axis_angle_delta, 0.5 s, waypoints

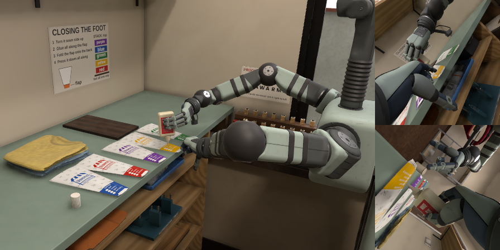R 628 79 895, 71 64 -28, -67 75 2, 23, tips 13 18 105, 17 54 106, 3 53 106, -10 53 102. L 522 105 807, 43 -25 -87, -74 45 -50, 60, tips 12 10 103, 13 -88 104, 5 -37 63, -9 -34 55. Base. Camera 78 1106 1331, 39 -85 -35, -90 -43 4

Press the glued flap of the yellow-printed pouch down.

right position: 0.0 0.7 0.0; rotation: -0.76 0.24 0.60 0.7; gripper: 0.8; thumb: -0.1 1.5 -0.3; index: 0.0 -0.8 -0.2; middle: 0.0 -0.4 -0.1; ring: 0.0 -0.1 0.0
left position: 0.0 0.6 -0.1; rotation: -0.75 -0.56 0.36 0.4; gripper: 6.1; thumb: 0.0 -0.1 0.0; index: 0.0 -0.2 0.0; middle: 0.0 0.0 0.0; ring: 0.0 0.0 0.0
base: 0.0 -0.3 0.0
